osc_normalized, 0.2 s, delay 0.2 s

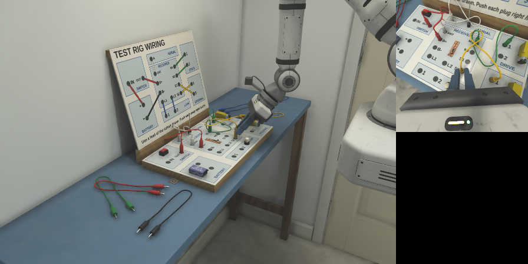R 507 -22 879, 53 31 -79, 50 -86 0, 11. Base. Camera 91 908 1346, 48 -77 -43, -85 -53 0

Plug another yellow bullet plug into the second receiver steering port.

[-0.002, 0.005, -0.003, 0.000, 0.000, 0.000, 1.00, 0.000, 0.000, 0.000]
